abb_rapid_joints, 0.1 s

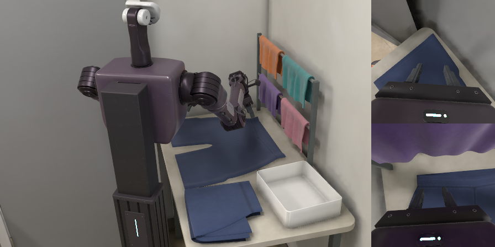R joints 39 11 -15 62 -8 -91 77, 664 -287 72, 16 -29 -94, -89 -46 -1, 45. L joints 42 -5 -43 63 -1 -106 -71, 592 41 86, 15 40 -90, 95 -31 2, 55. Torso joints 760. Base. Camera -1279 -616 1081, 83 29 -47, 30 -95 -7
T_ROB_R: MoveAbsJ [38.8,11.1,-14.9,62.3,-8.1,-90.7,77.1], vmax, fine, tool0;
T_ROB_R: g_MoveTo 45.4;
T_ROB_L: MoveAbsJ [41.8,-4.7,-43.4,63.2,-0.9,-105.5,-71.2], vmax, fine, tool0;
T_ROB_L: g_MoveTo 55.4;
Set_torso [759.6];
Set_base [0.0,0.0,0.0];

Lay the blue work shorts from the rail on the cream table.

T_ROB_R: MoveAbsJ [41.7,10.6,-16.2,57.8,-7.6,-89.3,77.2], vmax, fine, tool0;
T_ROB_L: MoveAbsJ [43.0,-4.5,-44.5,60.5,-1.2,-105.0,-70.8], vmax, fine, tool0;
Set_base [-0.2,0.1,0.0];
